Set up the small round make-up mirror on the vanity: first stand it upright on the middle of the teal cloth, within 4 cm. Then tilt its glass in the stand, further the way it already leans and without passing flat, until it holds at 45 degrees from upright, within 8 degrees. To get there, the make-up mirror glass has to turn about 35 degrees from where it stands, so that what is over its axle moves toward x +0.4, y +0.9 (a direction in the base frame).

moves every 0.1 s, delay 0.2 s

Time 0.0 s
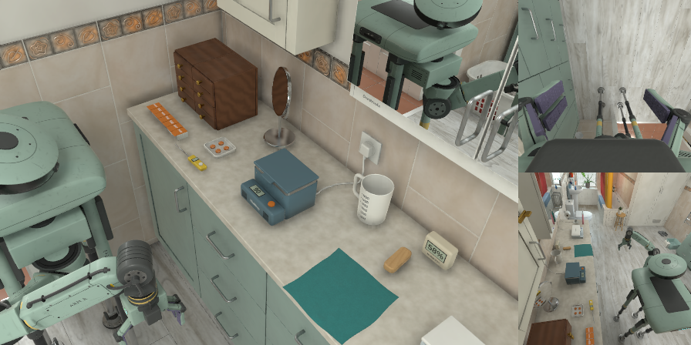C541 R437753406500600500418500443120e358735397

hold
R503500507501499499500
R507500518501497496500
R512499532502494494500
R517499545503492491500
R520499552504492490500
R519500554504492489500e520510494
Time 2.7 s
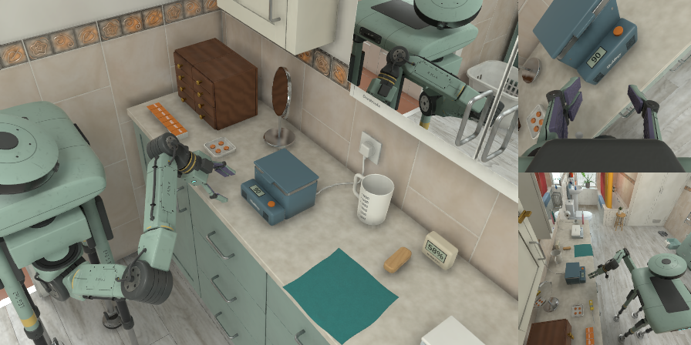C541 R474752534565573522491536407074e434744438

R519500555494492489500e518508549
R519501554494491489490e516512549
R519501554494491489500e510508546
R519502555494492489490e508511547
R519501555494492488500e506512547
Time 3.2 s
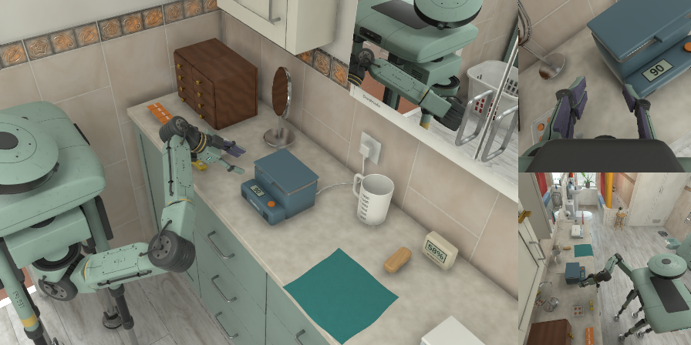C541 R483753564574563525511525404057e443748465

R520502555494491488496e503511546
R520502554494491489500e500511542
R519502554494491489500e496507541
R518503553495490488500
R518503551495490488500
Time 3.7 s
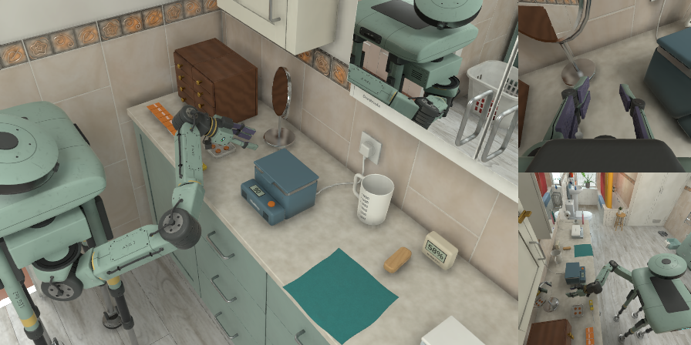C541 R492753592580552530528511405050e443753489

R515504541496491490500
R511503530498493492500
R507501515499496495500
hold
hold
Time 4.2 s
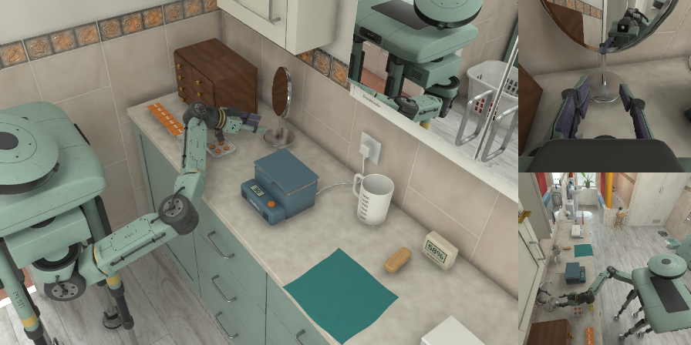C541 R498755612583541538542500409050e440756502

hold
hold
hold
R502501499
hold
hold
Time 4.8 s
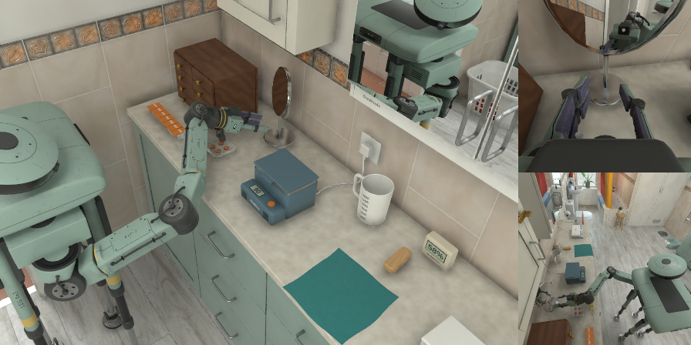C541 R498755612583541538542500409050e441756502

hold
R509502504
R520504507500500500491e497502509
R529509511e496505514
R531510512500500500483e495508518
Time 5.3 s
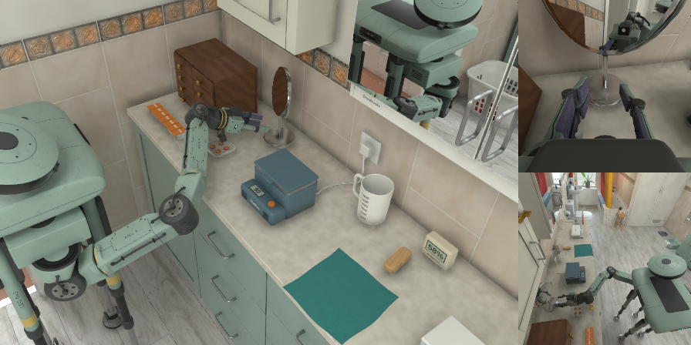C541 R501755613583541538542500409050e440757504

R529511512e494509519
R524510510501500499490
R518508508
R513507506
R507503504
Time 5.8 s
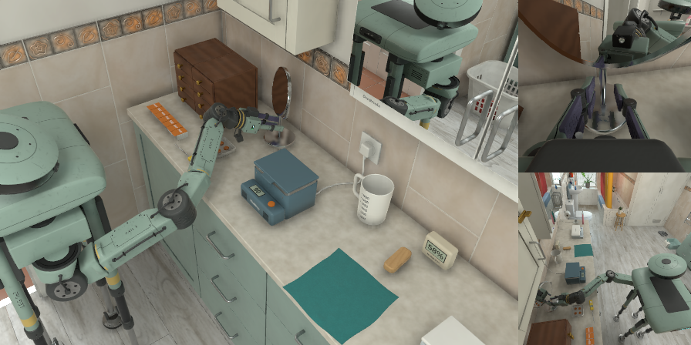C541 R515760618583541538541500409027e437761513

hold
hold
R500500500500500500473
hold
hold
hold
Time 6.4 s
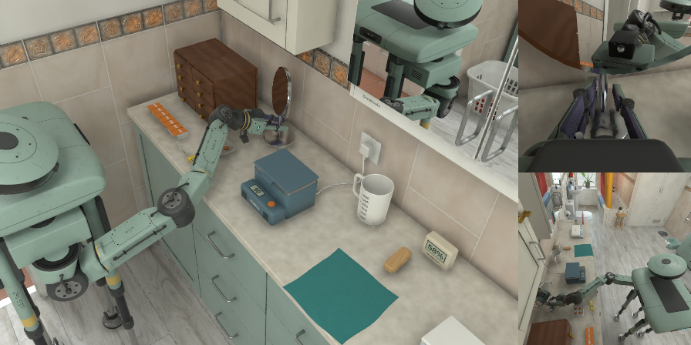C541 R518762619583540538542500409026e437762515

hold
hold
hold
hold
hold
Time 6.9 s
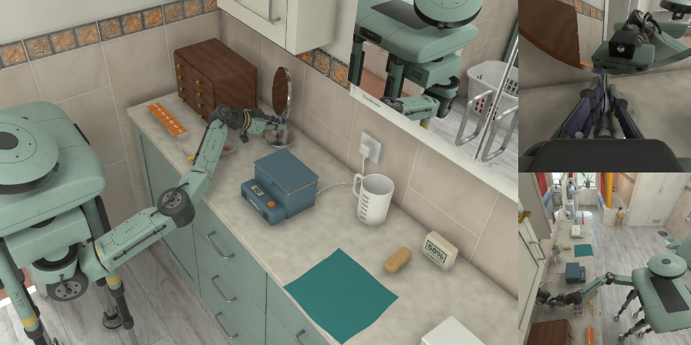C541 R517762620583540538542500409011e436762515

hold
hold
hold
R498490496
R495479491
R487465482
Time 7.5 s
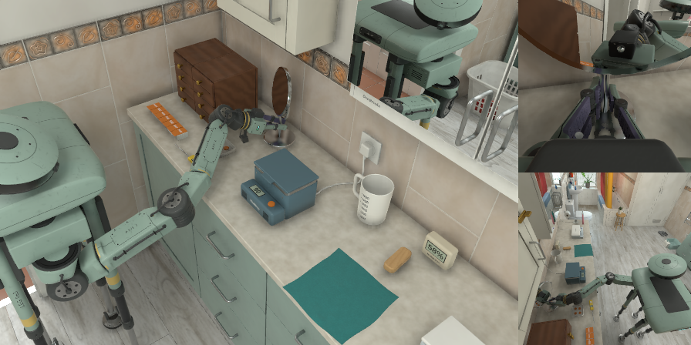C541 R517762620583540538542500409010e437762514

R479459474e506478471
R475461465e508476461
R472464461e509484460
R470467458e510492461
R470469458e509498466
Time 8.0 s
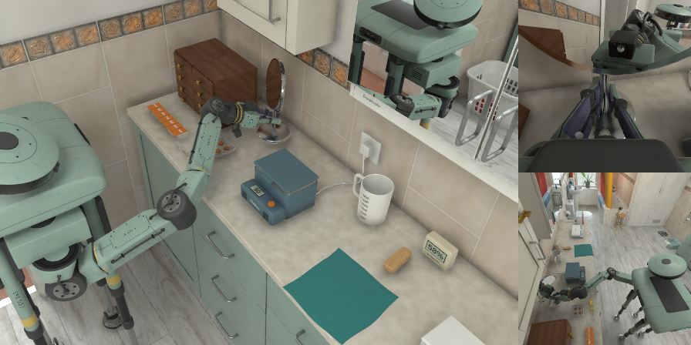C541 R509746607583540538542500409010e440753499

R471470456e508500468
R473471454e505497466
R478473451e502492462
R483475450e500492462
R490476446e499494458
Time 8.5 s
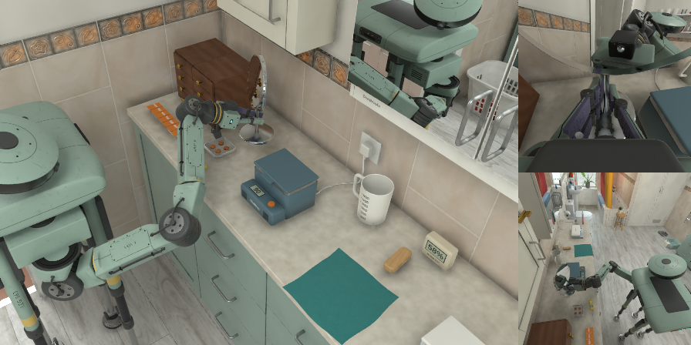C541 R494731584583540538542500409010e444751480

R498477443e498497457
R507481444e498501459
R514484444e498506460
R522487446e497508462
R529490447e497511465
